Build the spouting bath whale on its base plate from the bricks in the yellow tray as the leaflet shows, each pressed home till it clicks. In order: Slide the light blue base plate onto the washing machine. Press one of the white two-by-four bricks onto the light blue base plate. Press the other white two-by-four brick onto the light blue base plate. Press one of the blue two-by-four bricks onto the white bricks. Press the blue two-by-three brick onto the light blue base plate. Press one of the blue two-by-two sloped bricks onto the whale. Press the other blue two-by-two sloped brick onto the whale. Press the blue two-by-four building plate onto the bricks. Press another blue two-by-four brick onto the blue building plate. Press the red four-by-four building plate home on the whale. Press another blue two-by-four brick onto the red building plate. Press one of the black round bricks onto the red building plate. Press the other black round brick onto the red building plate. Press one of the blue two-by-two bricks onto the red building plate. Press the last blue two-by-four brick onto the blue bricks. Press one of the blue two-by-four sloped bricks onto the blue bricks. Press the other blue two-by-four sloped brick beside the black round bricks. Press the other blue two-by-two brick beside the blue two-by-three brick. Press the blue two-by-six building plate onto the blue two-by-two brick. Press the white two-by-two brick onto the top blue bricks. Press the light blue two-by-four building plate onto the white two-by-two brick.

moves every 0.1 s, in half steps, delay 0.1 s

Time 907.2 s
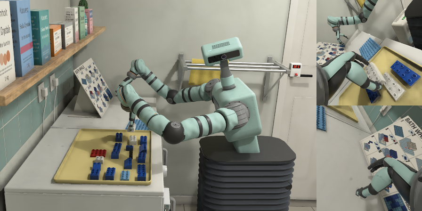C517 R453647776501600500414501448064t513501604i518578605m503578605e528646777 L472647652500600499492499400040t513498605i512427606m506462553e517627581

L532506626502504501500
L531508628
L529510627502502501500
L530516621504502502500
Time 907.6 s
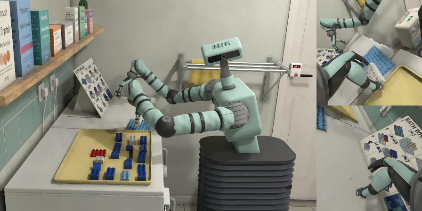C517 R453647776501600500414501448064t513501604i518578605m503578605e528646777 L478649680500600498490499401040t513498605i512427606m506462553e510628600

L527524610504504502500
L520532575
L513536540
L506522514502500501500
